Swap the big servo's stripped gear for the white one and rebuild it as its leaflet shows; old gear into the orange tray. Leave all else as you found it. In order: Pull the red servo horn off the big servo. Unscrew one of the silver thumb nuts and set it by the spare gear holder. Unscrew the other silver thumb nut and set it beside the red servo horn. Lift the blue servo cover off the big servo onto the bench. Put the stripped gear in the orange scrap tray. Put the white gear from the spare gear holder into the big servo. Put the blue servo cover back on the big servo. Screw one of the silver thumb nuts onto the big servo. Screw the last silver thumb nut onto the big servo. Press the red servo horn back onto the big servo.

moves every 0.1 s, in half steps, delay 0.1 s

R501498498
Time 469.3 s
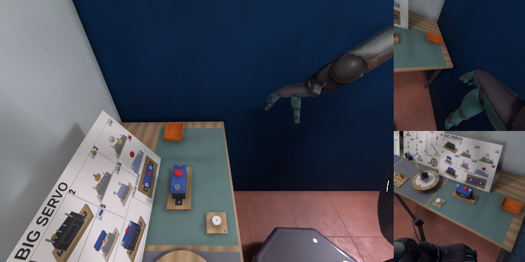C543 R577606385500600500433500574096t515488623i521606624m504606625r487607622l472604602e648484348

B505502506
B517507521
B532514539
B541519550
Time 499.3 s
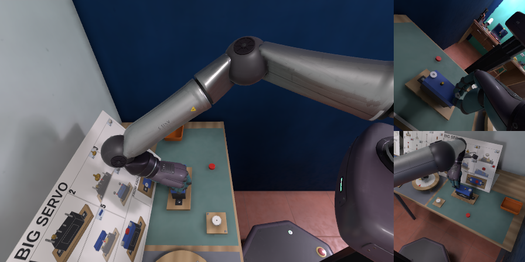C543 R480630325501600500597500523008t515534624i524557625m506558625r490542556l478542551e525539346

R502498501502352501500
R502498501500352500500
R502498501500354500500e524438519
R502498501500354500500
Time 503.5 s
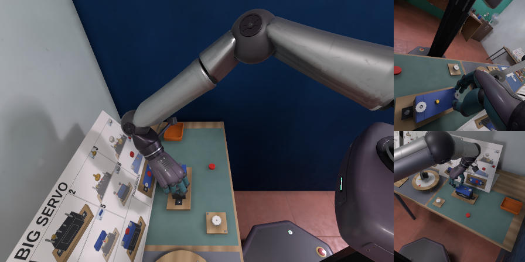C543 R480630325500600500571499429024t515527624i524566625m507566625r490540564l479539559e528529349

R504486502500626500500
R502490501500642500500
R502494501499648502500
R502496501499648502500
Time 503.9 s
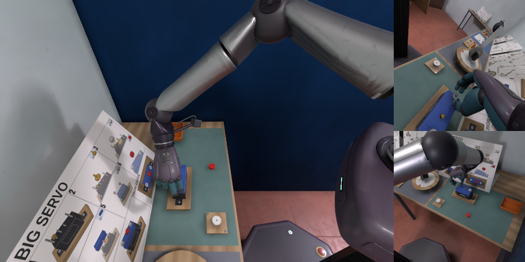C543 R480628325501600500507500400023t515528624i524566625m507566625r490540566l478539560e540522359

R504496502499648502500
R504498502499648502500
R504498502499648502500
R504498502499648502500
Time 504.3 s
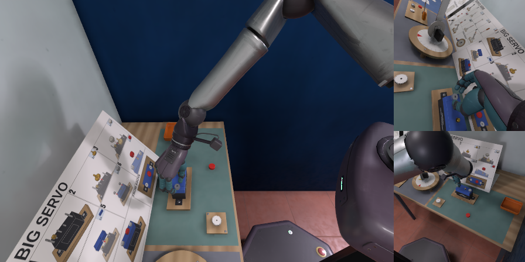C543 R479628325500600500429500430023t515528624i524566625m507566625r490540566l479539560e552511365

R504498502499648502500e472468464
R504498502502648501500e453486458
R506500502503648499500
R507500503503648499500
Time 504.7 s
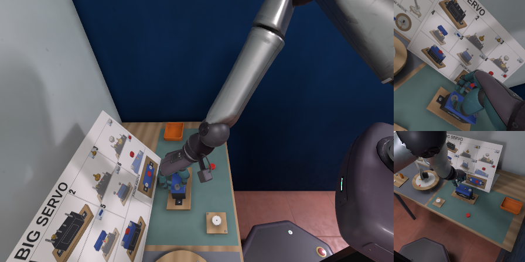C543 R479628325499600498400499508023t515528624i524566625m507566625r490540566l479539560e549505360

R508500501503648499500e416530438
R507500499503648499500e419542441
R505500498502648496500
R506500496502648496500
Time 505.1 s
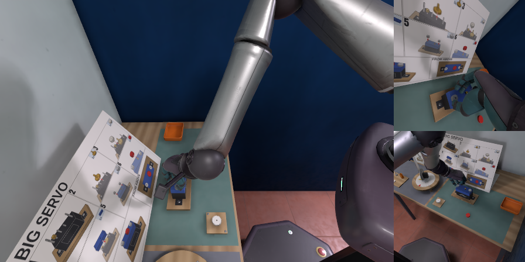C543 R479628326498600500442499581023t515528624i524566625m507566625r490540566l479539560e537508351

R506500496502648496500e442566458
R506500496501646498500
R503500497501646498500
R503498497501648498500
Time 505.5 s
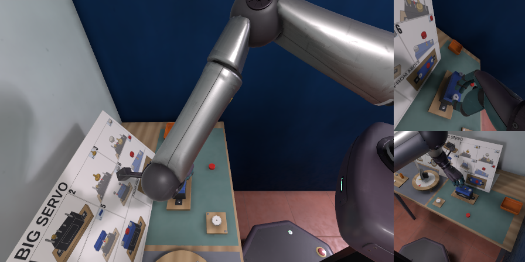C543 R480628326499600500523500597023t515528624i524566625m507566625r490540566l479539560e527518344

R503498497499648497500
R503498497498648499500
R503500499498646499500
R502500501498646499500
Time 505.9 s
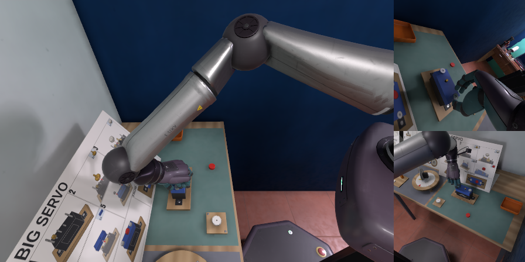C543 R480628325500600501589500545023t515528624i524566625m507566625r490540566l479539560e524529342

R502500501498646499500
R502498501500648500500
R502498501500648500500
R502498501500648500500
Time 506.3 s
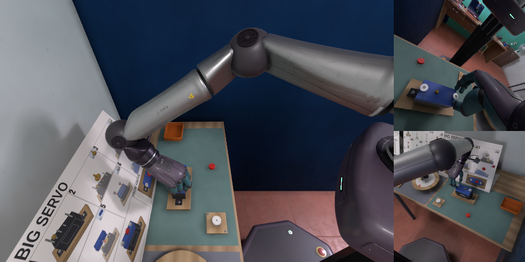C543 R480628325500600501593500462023t515528624i524566625m507566625r490540566l479539560e528537349

R502500501497632501500
R502504501497604501500
R502508501497570501500
R503514499
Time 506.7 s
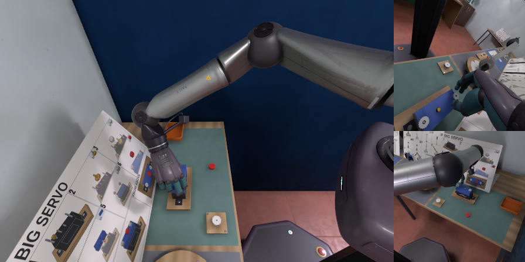C543 R480628325501600500544499410023t515528624i524566625m507566625r490540566l479539560e540537362

R503514499
hold
hold
hold
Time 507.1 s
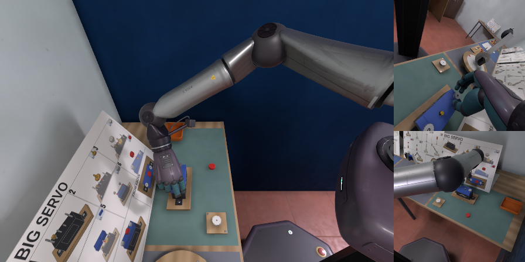C543 R480630325501600499535499406023t515528624i524566625m507566625r490540566l479539560e543538365

Rt500504500i500497500m500495500
R502498501
Ri500497500m500495500
Rt500504500i500496500m500495500
Rm500495500
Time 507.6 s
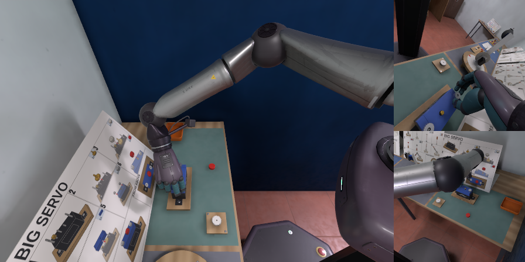C543 R480630326501600499535499406016t515532624i524563625m507561625r490540566l479539560e543538365

Rt500499500i500496500m500499500
Ri500496500
hold
Rt500504499i499500500m500497499
Rt501511498i498497499m499494498r500500498l500501498
Rt501512497i499496498m499493497r500500497l501500497
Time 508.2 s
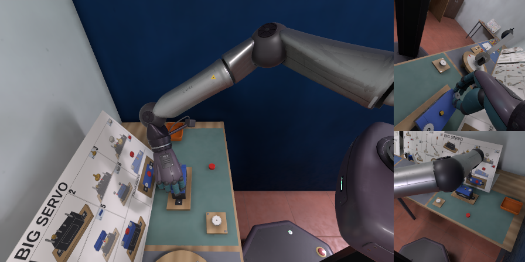C543 R480630325501600499535499406013t515532624i524559625m507559625r490540566l478539560e543538365

Rt501512496i499494498l501501497
Rt501513496m500493497r500500497l501501497
Rt501513496i499493498m500492497r500500497
R501498498500498500500l500500498
R502498501500482500500t501514496r500500497l500500498
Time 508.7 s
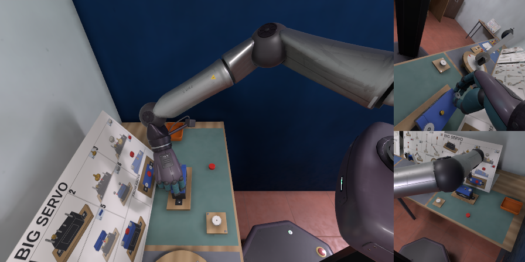C543 R480630326501600499535499406010t515534624i524559625m506558625r490540562l479540555e543538365

R502498501500458500500l500500498
R502498501500420500500t500515495r500501497l500501498
R503498499502386501500m500491496l500501498
R503498499502364501500i498493497r500501498
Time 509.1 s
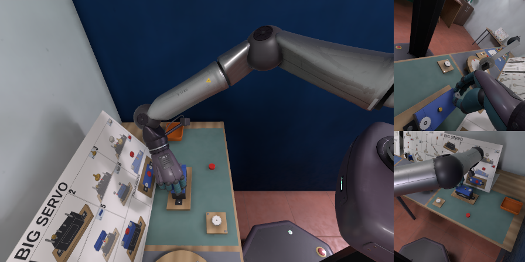C543 R480630326500600499554499416009t516534624i524558625m506558626r490540559l479540553e539539361

R503498499500356500500t500517494i498492497m499490495r500501499l500501499
R502498501501354498500t500518493r500501499l500501499
R502498501501352498500r500501499
R502498501503352499500r499501499
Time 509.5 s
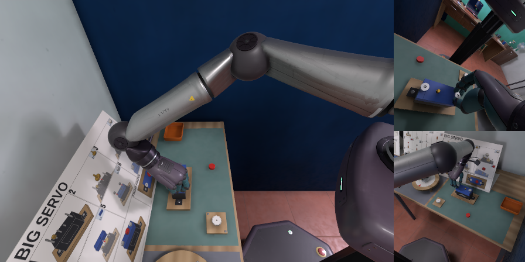C543 R480630326500600499598500481009t516534624i524558625m506558625r490542557l478542551e527538348

R502498501502352501500
R502498501502354501500
R502498501500354500500
R502498501501354498500
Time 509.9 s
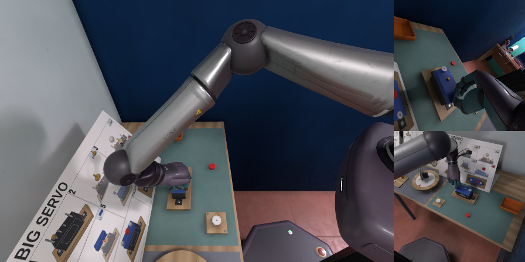C543 R480630325500600500578500562008t515534624i524558625m505558625r490542556l478542551e523530342

R502498501500354500500
R502496501502354501500e534436523
R504496502502354501500
R504498502502354501500
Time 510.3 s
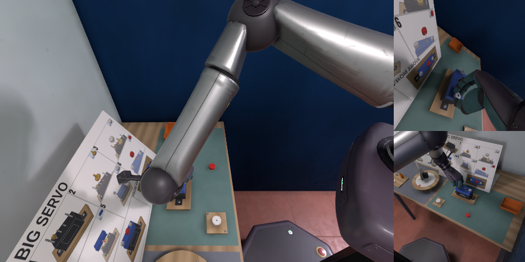C543 R480630325500600500504500600009t515534624i524557624m505558625r490542556l478542551e526519343

R502498501499354502500e564442549
R502498501499354502500
R502498501499354502500e578464562
R502496501499354502500t500520493i499495498r500501500
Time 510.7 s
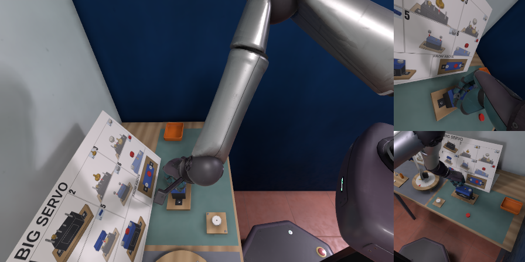C543 R480630325500600501427499568009t515533624i523556624m505557625r490542556l478542551e536509350

R501496503499354502500e582496568
R501498503499354502500
R501498503499354502500
R501498503499354502500e541554550
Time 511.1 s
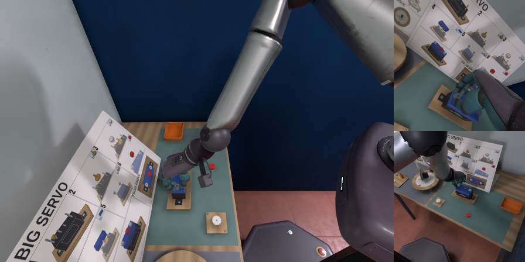C543 R480630325500600500401500489009t514533624i524556624m505557625r490543556l478542551e548506360

R501498503498354499500
R498498504498354499500
R499498502498354499500
R499498502498354499500
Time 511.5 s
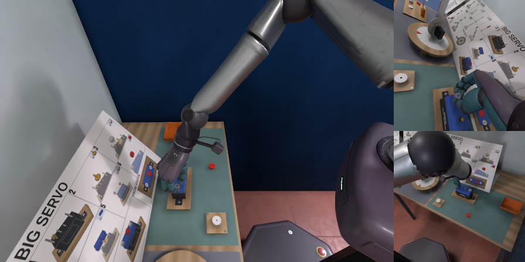C543 R480630325500600500444500417009t514533624i524557624m505557625r490543556l478542551e552515366

R499498502498354499500
R499498502498354499500
R498498499499360497500
R498498499499384497500
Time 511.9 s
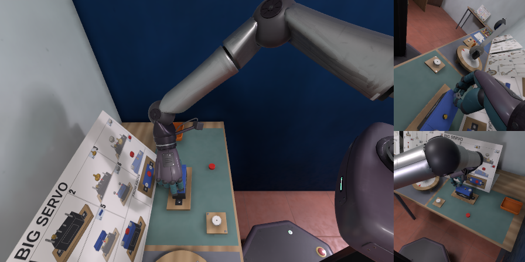C543 R480630326499600500527500404008t514534624i524557624m505558625r490543556l478542551e540526361

R499498497499414497500
R498498499501450498500
R501498498
hold
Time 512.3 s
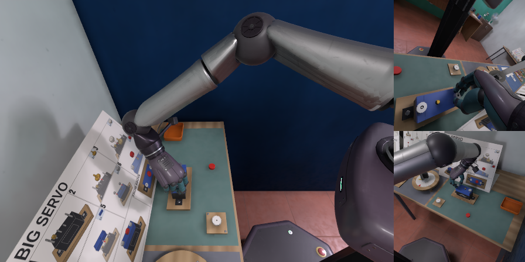C543 R480630326500600499575499434008t514534624i524557624m505558625r490543556l478542551e529531351

hold
R501492498
R503484499
R503478499500506500500
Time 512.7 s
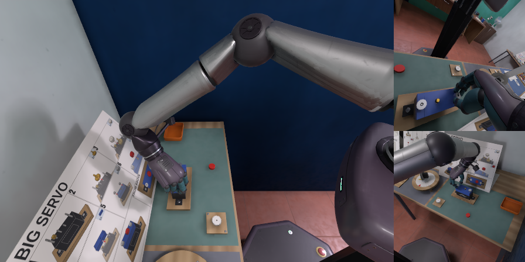C543 R480630326501600500577499436008t514534624i524557624m505558625r490543556l478542551e529530350

R506478501500518500500
R515480500499544502500
R530482502499572502500
R546484500499602502500
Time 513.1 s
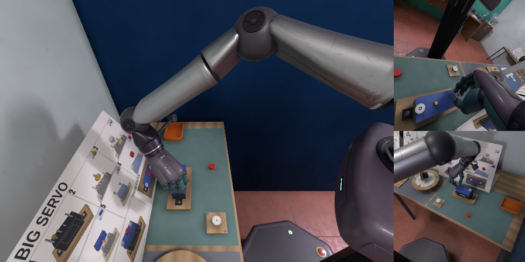C543 R480627325501600500570500429008t514534624i524557624m505558625r490543556l478542551e531527352

R560488497498622499500
R571492498498634499500
R573496497497638501500
R573502497499640502500
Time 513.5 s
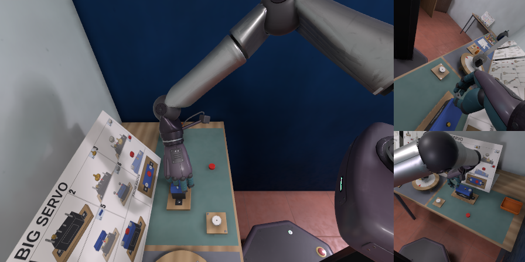C543 R489625325500600500514500401008t514534624i524557624m505558625r490543556l478542551e548517365

R567508496499640502500
R558518497499640502500
R550528500499640502500
R541536500500640500500e535530524
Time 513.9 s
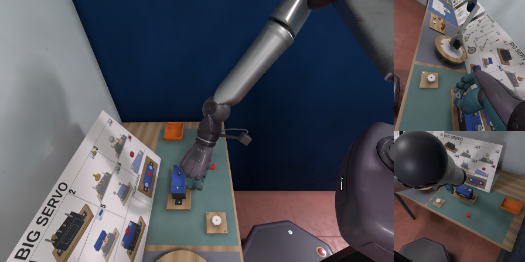C543 R500626325500600500437500422008t514534624i524557624m505558625r490543556l478542551e566508371

R535544500500640500500e513568530
R530552500501640498500e490612528
R526558500501638498500e471644522
R518562499503636499500e452666510
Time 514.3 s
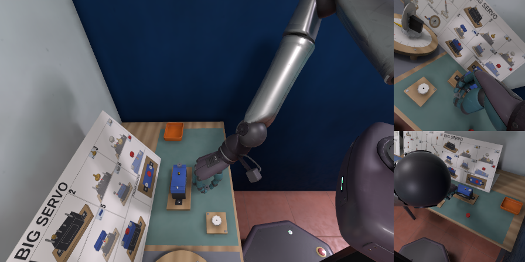C543 R505633325499600499400499492008t514534624i524557624m505558625r490543556l478542551e570516376

R514562497503632499500e439674489
R511558496503616499500e440656477
R508550497503594499500e452628471
R505540498503560499500e467586475
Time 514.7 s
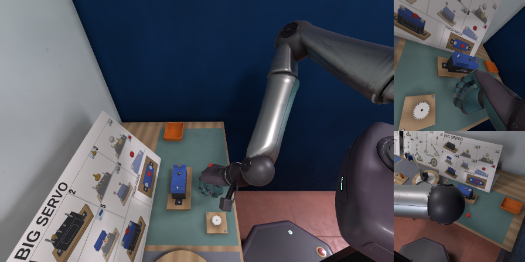C543 R507644325499600499423500563008t514534624i524557624m505558625r490543556l478542551e563543376

R503530499e481550483
R503518499502512501500e490526489
Re497512497
hold
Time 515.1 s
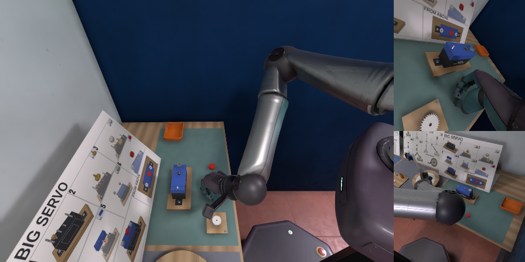C543 R508649325500600500442499581008t514534624i524557624m505558625r490543556l478542551e559554373

R501502498
hold
hold
Rt500509497i499497499m500494498
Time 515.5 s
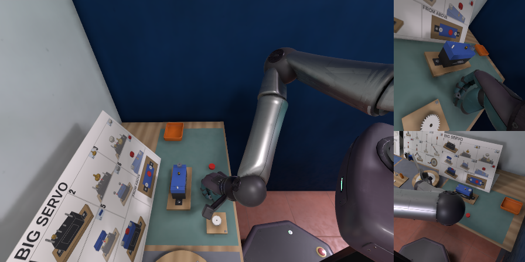C543 R508650325499600501443499582008t514535624i524557624m505559625r490543556l478542551e559555373

Rt501500500i500500501m500499500
Rt500498500i500502500m500502500
Rt500496500i500504500m500505500
Rt500494500i500507500m500508500r500499502l500499501
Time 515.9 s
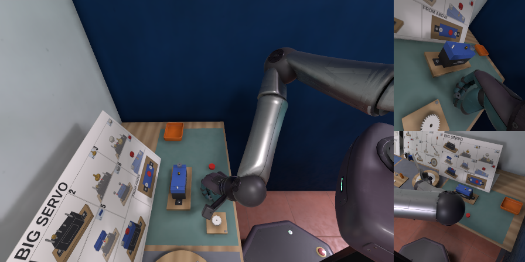C543 R508650325499600501443499582011t514533624i524558625m505559625r490543556l478542551e558555373

Rt501492501i500508500m501508500r500500504l501498505
R503500499t501492501i500507500m501507500r500499504l500499503
Rt501492501i500505500m501505500r501497504l501498505
Rt501493501i500501500m501501500r500498504l501499504
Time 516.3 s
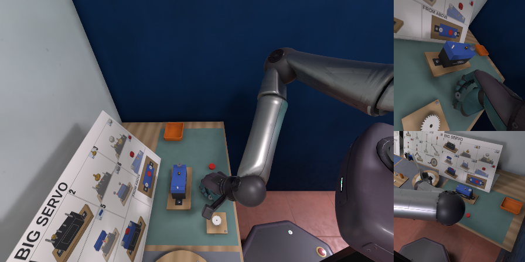C543 R507650325499600501443499582023t514529624i524567625m506568625r490542560l478540554e559555373

Rt501494501i500499500m500498500r500498504
R503494499500502500500r500500502l500500502
R503480499500504500500r500500502l500500502
R501464498500524500500t500499500
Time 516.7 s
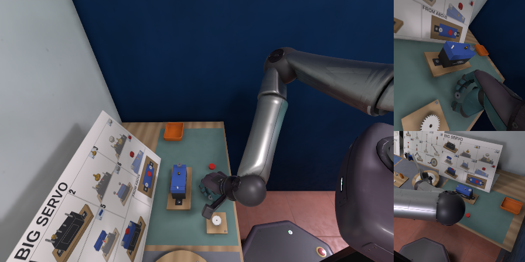C543 R508649325499600501443499582029t515524624i524568625m506568625r490540564l479539558e559555373

R500450500500556500500t500504500r500500502e490524489
R497440503500592500500e471534477
R495434507501620498500e436494466
R492432509501634498500e410438457
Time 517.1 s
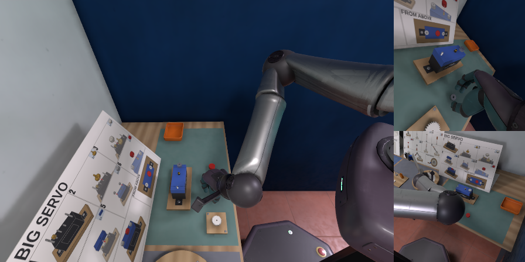C543 R507642325499600500467499594027t516525625i524567625m506567625r490540566l479539560e557557371

R484434513501642498500t499501500e403394452
R477440518501644498500
R468446523500646500500
R463456530500648500500
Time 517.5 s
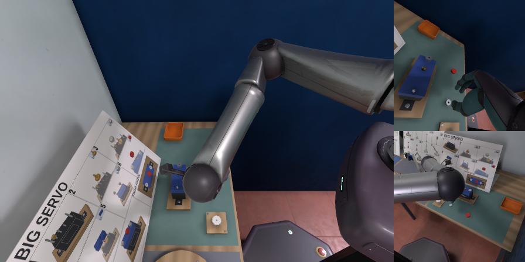C543 R505632327500600501544499590026t515526625i524567625m506567625r490540566l479539560e544546365

R456466536500646500500
R449478543500646500500
R444486550498644499500e479434489
R440494553498644499500e483442493
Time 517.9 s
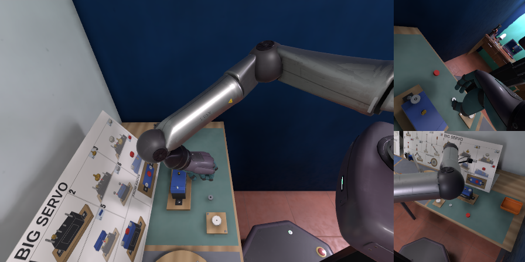C543 R497626333500600501597500525026t515527625i524567625m506567625r490540566l479539560e543549364

R434494557501644503500
R438502554501642503500
R445506552499636502500
R458512543499616502500e546534529
